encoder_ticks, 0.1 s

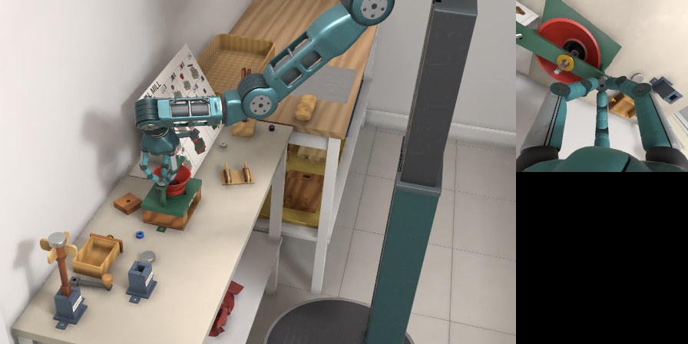R joints -25 39 51 -37 -105 -73, 540 147 168, 1 1 -100, -5 100 1, 14, tips 0 -16 152, 13 8 152, -13 8 152. Torso joints 837. Base. Camera -31 1494 1229, 18 -79 -58, -97 -25 4
1760,2497,2633,1622,857,1222,14,0,-16,152,13,8,152,-13,8,152,837,0,0,2048

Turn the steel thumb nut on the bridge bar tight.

1759,2490,2668,1613,832,1204,14,0,-15,152,14,8,153,-13,8,153,836,0,0,2048
